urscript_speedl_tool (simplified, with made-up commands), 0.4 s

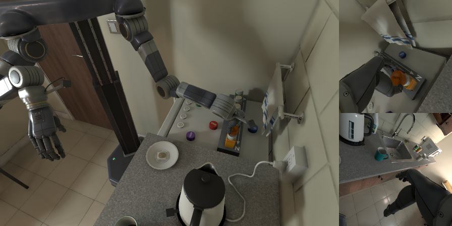R -414 489 370, 0 100 0, 32 0 -95, 96, tips 15 -12 123, 21 106 124, 4 106 125, -13 107 122, -28 104 102. L 244 635 516, 0 100 1, -73 0 -69, 40, tips 15 -18 124, 24 -73 125, 6 -73 125, -10 -42 56, -22 -42 51. Base. Camera 791, -5 71 71, 100 7 0

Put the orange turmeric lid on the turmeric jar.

right: speedl(in_tool([0.000, 0.000, 0.000, 0.00, 0.00, 0.00]), a=5)
right: rq_move(0)
right: set_thumb([0.000, 0.000, 0.000])
right: set_index([0.000, 0.000, 0.000])
right: set_middle([0.000, 0.000, 0.000])
right: set_ring([0.000, 0.000, 0.000])
right: set_little([0.000, 0.000, 0.000])
left: speedl(in_tool([0.010, 0.002, 0.013, 0.00, 0.00, -0.01]), a=5)
left: rq_move(189)
left: set_thumb([0.000, 0.000, 0.000])
left: set_index([0.000, 0.000, 0.000])
left: set_middle([0.000, 0.000, 0.000])
left: set_ring([0.000, 0.000, 0.000])
left: set_little([0.000, 0.000, 0.000])
set_base([0.000, 0.000, 0.000])
